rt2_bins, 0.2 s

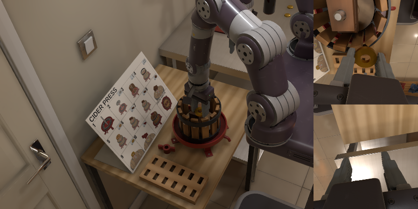R 325 -282 253, 0 0 -100, 100 0 0, 55. L 338 64 235, 0 0 -100, -98 18 0, 38. Base. Camera -87 859 1219, 43 -55 -72, -85 -51 -12

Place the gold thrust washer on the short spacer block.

0 128 128 128 128 128 128 105 147 99 136 128 128 128 178 128 128 128
